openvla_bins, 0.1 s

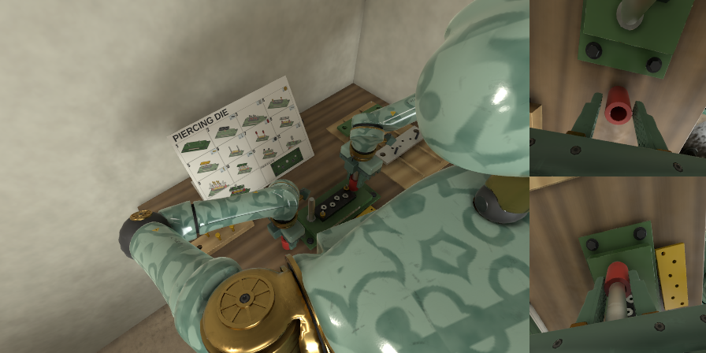R 275 9 846, 11 60 79, 57 61 -55, 30. L 64 177 798, 12 60 79, 56 61 -55, 42. Base. Camera 779, -12 -60 -79

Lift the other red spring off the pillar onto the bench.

127 122 120 128 128 128 47 128 128 127 128 128 128 97 128 128 128
